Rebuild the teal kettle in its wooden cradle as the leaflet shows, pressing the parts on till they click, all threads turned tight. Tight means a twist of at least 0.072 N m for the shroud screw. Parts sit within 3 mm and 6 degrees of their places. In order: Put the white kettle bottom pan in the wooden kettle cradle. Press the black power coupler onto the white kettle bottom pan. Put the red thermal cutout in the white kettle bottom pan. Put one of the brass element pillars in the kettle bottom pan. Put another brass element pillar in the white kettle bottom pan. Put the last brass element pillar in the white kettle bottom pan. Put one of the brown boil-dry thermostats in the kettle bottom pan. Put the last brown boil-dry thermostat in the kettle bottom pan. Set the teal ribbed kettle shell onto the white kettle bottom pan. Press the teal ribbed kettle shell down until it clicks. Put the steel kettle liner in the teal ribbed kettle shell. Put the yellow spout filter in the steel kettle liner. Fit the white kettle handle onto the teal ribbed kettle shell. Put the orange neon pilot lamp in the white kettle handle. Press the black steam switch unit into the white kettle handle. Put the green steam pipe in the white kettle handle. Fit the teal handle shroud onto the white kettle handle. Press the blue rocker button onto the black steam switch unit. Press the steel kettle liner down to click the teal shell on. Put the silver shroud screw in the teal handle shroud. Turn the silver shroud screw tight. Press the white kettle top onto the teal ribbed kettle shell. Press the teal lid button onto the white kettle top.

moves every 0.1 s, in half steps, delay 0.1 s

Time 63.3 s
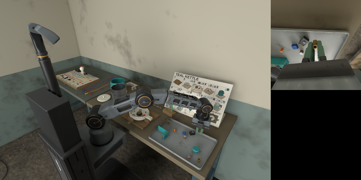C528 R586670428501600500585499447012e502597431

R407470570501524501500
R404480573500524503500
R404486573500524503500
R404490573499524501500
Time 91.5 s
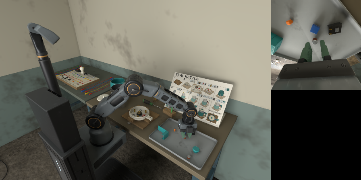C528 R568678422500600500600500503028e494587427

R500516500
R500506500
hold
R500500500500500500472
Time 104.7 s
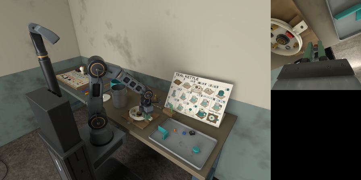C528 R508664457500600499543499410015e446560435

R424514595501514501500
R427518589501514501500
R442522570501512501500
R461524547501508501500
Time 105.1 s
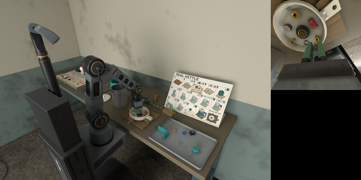C528 R493666476501600499533499406015e443560437

R482518525
hold
hold
hold
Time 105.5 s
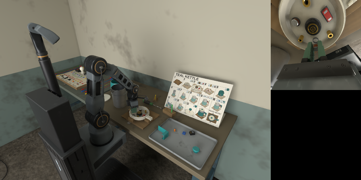C528 R487670482500600499530499405015e444561440

hold
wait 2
R500514500
R499528501
R499530501
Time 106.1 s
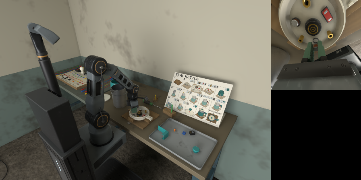C528 R487672482500600499530500405015e446561442

R499524501
R500518500
R500514500
R501510501
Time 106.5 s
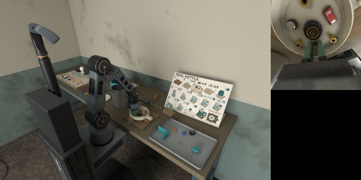C528 R487676483500600499530500405015e448562444

R500510500
hold
hold
hold
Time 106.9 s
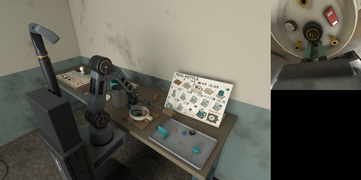C528 R487678483500600500530500405015e449562445

R500502500500500500510
R500502500500500500505
hold
hold
hold
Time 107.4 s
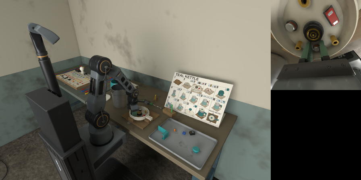C528 R487678483500600500530500405024e449562445

hold
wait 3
R501492499
R501482499
R500470500
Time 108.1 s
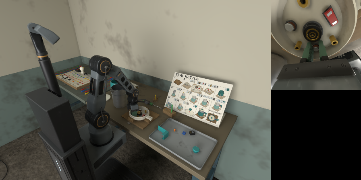C528 R487678483500600500530500405020e449562445

R499462501
R500454503
R497442506500496500505
R488418519500490500500
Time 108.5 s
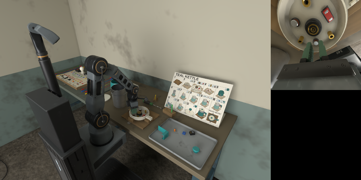C528 R487670483500600500530500405020e444561440

R479396536501480501500
R467394555500470503500
R457406572499460501500
R448422586499452501500
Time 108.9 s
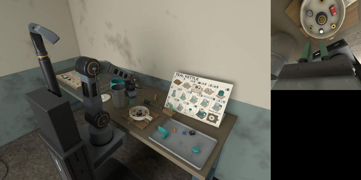C528 R483650490500600500542500409025e436560433

R442436594498446504500
R439450602500444506500
R436464608501442504500
R435474609501438504500
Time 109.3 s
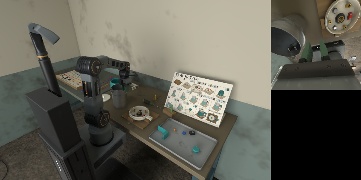C528 R472636509498600498572500431025e438560437

R432482612501438504500
R433492613501438504500
R433500613501438504500
R433506613501436504500
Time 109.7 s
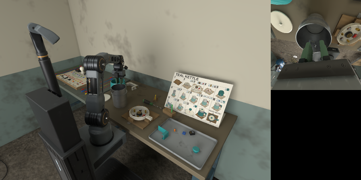C528 R459631532497600498595502469025e440563453

R432514612504438504500
R432522612504438504500
R433532611504440504500
R438546606503442506500
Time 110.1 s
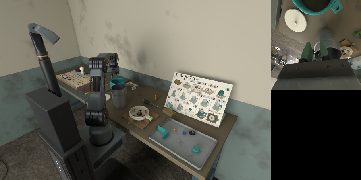C528 R445633556495600497599505513025e439573474

R442558597503446506500
R458560569503462503500
R476554539503478500500
R492532515
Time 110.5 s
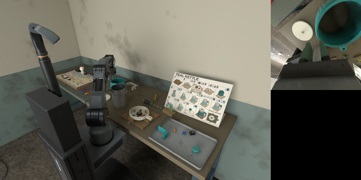C528 R434643575494600495588508548025e435590493

R498514507501496501500
hold
hold
hold
